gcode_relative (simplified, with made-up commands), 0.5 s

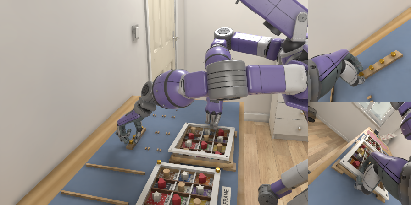R 358 68 28, 6 8 -100, -2 100 8, 4, tips 19 33 107, 18 59 108, 7 45 62, -10 43 56. L 649 240 39, 0 0 -100, -100 -1 0, 20, tips 15 -29 124, 23 -64 125, 6 -65 125, -10 -40 67. Base. Camera 289 1052 531, 29 -89 -37, -96 -29 -5

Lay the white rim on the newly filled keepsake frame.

T1 G91 G1 X1.2 Y0.5 Z1.0 A0.2 B0.0 C3.5 S0.0
T2 G91 G1 X0.0 Y0.0 Z0.0 A0.0 B0.0 C0.0 S20.4
